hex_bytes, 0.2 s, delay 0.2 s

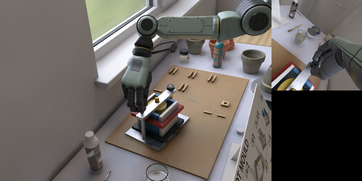R -22 552 753, -2 100 -2, -41 -3 -91, 22, tips 20 35 148, 31 77 150, 8 75 149, -14 52 68. Camera 1478, -4 55 84, 100 7 0

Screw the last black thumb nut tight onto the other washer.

7FF80083F8007F480FF02800800800800800800800800800800800800
